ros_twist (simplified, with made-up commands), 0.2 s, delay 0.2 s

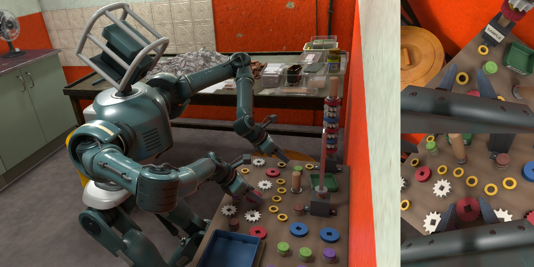R 436 -1 39, 50 42 -75, 64 -77 -1, 49. L 491 230 47, 59 33 -74, 50 -87 1, 43. Base. Camera 675 -863 741, -38 80 -46, 92 37 -12

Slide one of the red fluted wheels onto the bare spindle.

right_twist: {linear: {x: 0.079, y: 0.007, z: 0.205}, angular: {x: -0.02, y: 0.00, z: -0.49}}
right_gripper: {position: 0.044}
left_twist: {linear: {x: 0.000, y: 0.000, z: 0.000}, angular: {x: 0.00, y: 0.00, z: 0.00}}
left_gripper: {position: 0.043}
cmd_vel: {linear: {x: 0.000, y: 0.000}, angular: {z: 0.00}}
